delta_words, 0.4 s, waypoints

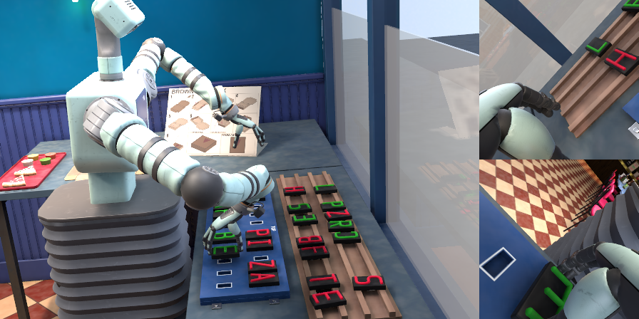R -94 692 1418, 1 100 0, -100 1 -2, 67, tips 12 0 105, 17 80 106, 3 81 105. L -17 585 2025, 1 100 0, -100 1 -2, 81, tips 13 9 104, 18 -87 105, 3 -89 105. Base. Camera 743, -2 30 95, 100 8 0

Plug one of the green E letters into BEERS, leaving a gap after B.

R right 2 down 13 tipaway 0 close 15t503543493i499471498m500485499 L right 0t500500500i500499500m500499500 B500500500
